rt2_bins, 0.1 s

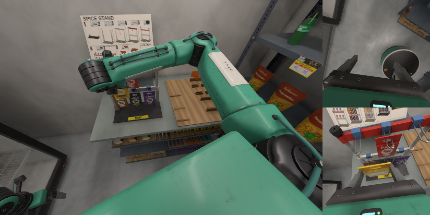R 590 -26 1165, 67 -21 -71, -29 -96 1, 75. L 344 439 823, 0 0 -100, 0 -100 0, 110. Base. Head -26 49. Camera 125 -31 1488, 59 -29 -75, -43 -90 0

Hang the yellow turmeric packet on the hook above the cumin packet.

0 135 136 129 128 128 128 87 128 128 128 128 128 128 0 128 128 128 128 128
